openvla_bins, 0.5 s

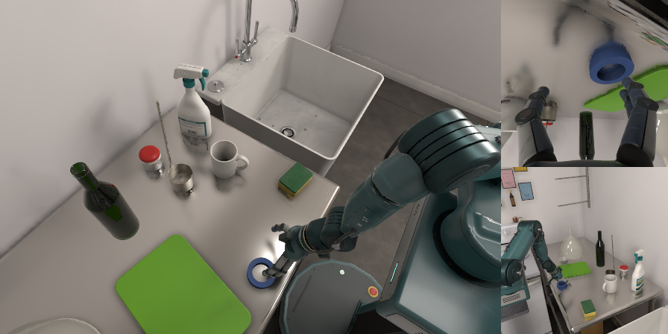R 55 207 724, -52 40 76, -17 82 -54, 99, tips 0 -57 122, 10 56 123, -10 56 123. Camera 1662, 6 -54 -84

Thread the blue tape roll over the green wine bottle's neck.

111 164 125 128 128 128 239 128 128 128 128 128 128 128 128 128
